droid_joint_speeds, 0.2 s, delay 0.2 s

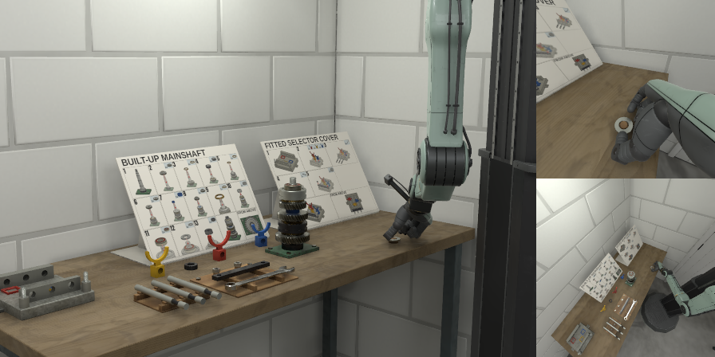R joints 105 -12 88 9 -28 37, 24 -459 839, 39 -41 -82, -72 -70 1, 29, tips 22 23 129, 22 90 131, 8 53 89, -13 48 80. Torso joints 823. Base. Camera 667 1478 1362, -14 -97 -17, -99 14 0

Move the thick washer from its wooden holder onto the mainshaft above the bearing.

[0.00, 0.01, -0.02, 0.00, 0.01, -0.01, 0.75, 0.000, 0.000, 0.000, 0.000, 0.000, 0.000, 0.000, 0.000, 0.000, 0.000, 0.000, 0.000, 0.000, 0.000, 0.000, 0.00]
